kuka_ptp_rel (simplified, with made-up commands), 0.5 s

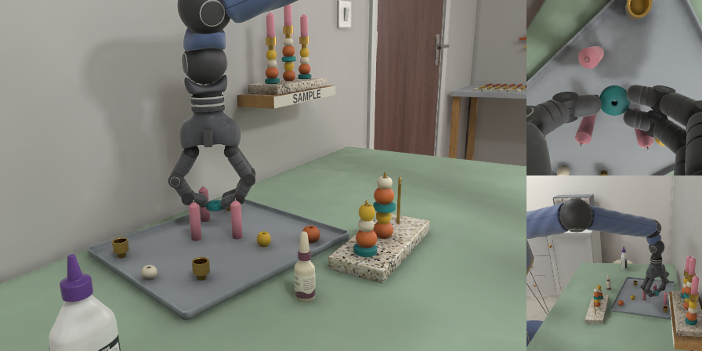R joints 109 34 -126 82 -68 19 -69, 894 -326 55, 0 0 -100, -90 -43 0, 26, tips 0 -26 159, 15 23 160, -15 22 160. Torso joints 474. Base. Camera 461 391 343, 40 -87 -27, -91 -41 -4

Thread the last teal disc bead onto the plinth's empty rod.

PTP_REL {A1 7.76, A2 7.40, A3 0.28, A4 13.19, A5 -3.90, A6 -0.65, A7 3.78}
GRIP(10.8)
SET_index({index_x 0.0, index_y -1.0, index_z -0.4})
